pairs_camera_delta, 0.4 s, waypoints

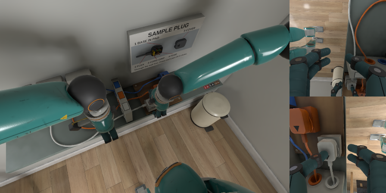R 43 42 628, -13 29 95, 38 90 -23, 40, tips 0 -29 143, 12 28 147, -12 28 147. L -123 108 483, -4 49 87, -40 -81 43, 30, tips 0 24 146, 12 -23 146, -12 -23 146. Base. Camera 633, 5 -48 -88

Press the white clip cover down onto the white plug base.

R: position x=+1 y=+6 z=+7 rotation rx=-2.4 ry=+0.9 rz=-1.0 grip=+1 thumb thumb_x=+0 thumb_y=-1 thumb_z=+4 index index_x=+0 index_y=+0 index_z=+0 middle middle_x=+0 middle_y=+0 middle_z=+0 | L: position x=-1 y=-3 z=+0 rotation rx=+0.1 ry=+0.0 rz=+0.0 grip=+1 thumb thumb_x=+0 thumb_y=+0 thumb_z=+0 index index_x=+0 index_y=+0 index_z=+0 middle middle_x=+0 middle_y=+0 middle_z=+0 | base forward=+0 left=+0 turn_left=+0.0
